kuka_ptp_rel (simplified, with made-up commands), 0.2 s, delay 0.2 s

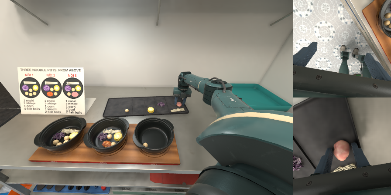R joints 69 57 -79 29 -89 76 11, 470 -643 16, 2 0 -100, -66 -75 -1, 44. L joints 105 47 -94 87 -80 97 -139, 507 260 242, 0 0 -100, 0 -100 0, 110. Torso joints 380. Base. Head -38 35. Camera 98 -54 525, 65 -51 -57, -62 -79 0

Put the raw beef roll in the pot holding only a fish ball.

R: PTP_REL {A1 0.31, A2 1.12, A3 -0.19, A4 2.34, A5 -0.34, A6 0.39, A7 1.49}
R: GRIP(41.2)
L: PTP_REL {A1 0.01, A2 0.17, A3 0.02, A4 0.10, A5 0.01, A6 -0.02, A7 -0.06}
